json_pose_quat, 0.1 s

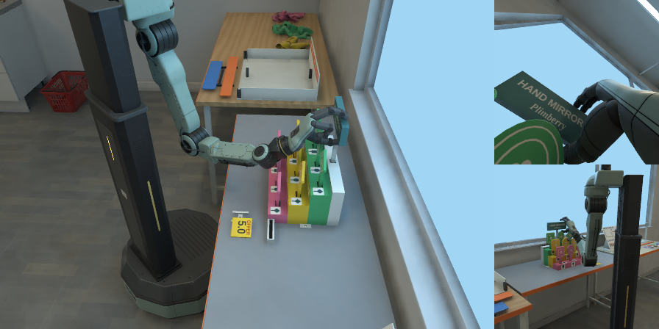R 354 -608 337, 70 -71 -6, 4 -5 100, 83, tips 20 5 149, 31 107 150, 8 108 150, -13 48 74. Base. Camera -528 -1167 994, 51 59 -63, 75 -66 -1
{"arm": {"position": [0.354, -0.608, 0.337], "rotation": [0.632, 0.675, 0.274, 0.264], "gripper": 0.083, "thumb": [0.020, 0.005, 0.149], "index": [0.031, 0.107, 0.150], "middle": [0.008, 0.108, 0.150], "ring": [-0.013, 0.048, 0.074]}, "base": [0.000, 0.000, 0.000]}

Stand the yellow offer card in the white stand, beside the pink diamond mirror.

{"arm": {"thumb": [0.020, 0.004, 0.149], "index": [0.031, 0.108, 0.150], "middle": [0.008, 0.107, 0.150], "ring": [-0.013, 0.048, 0.079]}}
